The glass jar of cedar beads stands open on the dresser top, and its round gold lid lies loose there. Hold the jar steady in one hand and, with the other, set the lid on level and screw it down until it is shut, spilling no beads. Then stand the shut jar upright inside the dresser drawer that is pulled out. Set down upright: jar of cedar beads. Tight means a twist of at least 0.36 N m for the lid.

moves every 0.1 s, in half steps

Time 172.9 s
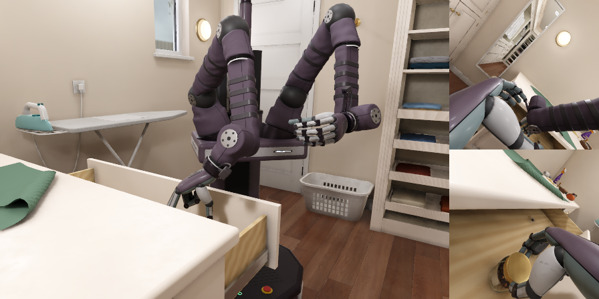C512 R479594434500600500400500507055t514506640i524576640m506575640r490537557l477536552e505467493 L548531457401512508508500600095t515513639i521403641m504403640r487403636l472400621e597450527

Rt500495500i500505500m500505500
Rt501485499i500516500m500518500r501498505l501498504
Rt501485499i500513500m500515500r501496508l501496507
Rt501493500m500509500r501496508l501497508
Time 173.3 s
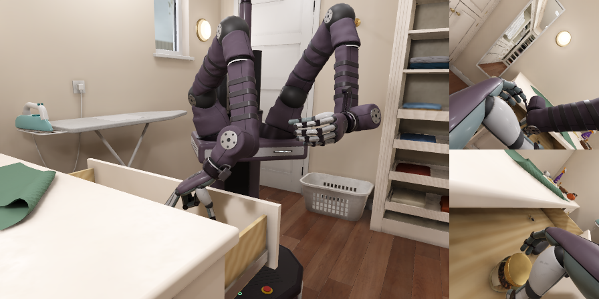C512 R479595434500600500400500507084t514491639i524590641m506590641r491534562l478533556e505467492 L548531457401512508508500600095t515513639i521403641m504403640r487403636l472400621e597450527

Rt501501500r500499507l500499506
R500492500r500500505l500500504
R500484500t500502500
R499460502
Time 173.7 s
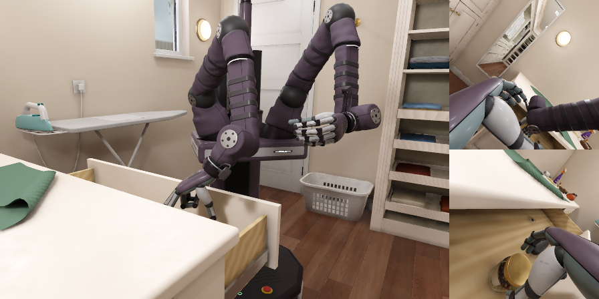C512 R479594434500600500400500507084t515492640i524591641m506592641r491533570l478532562e505466493 L548531457401512508508500600095t515513639i521403641m504403640r487403636l472400621e597449527

R499436502
R499406502
R499388502e462438545
R498378504e456434549
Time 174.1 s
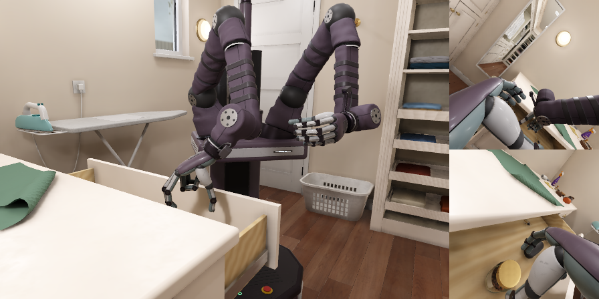C512 R479579434500600500400500507084t515493640i524591641m506592641r491533570l478532562e501457499 L548531457401512508508500600095t515513639i521403641m504403640r487403636l472400621e597450527

R500376506e456438553
R505382519e461442558
R509390536
R514408555
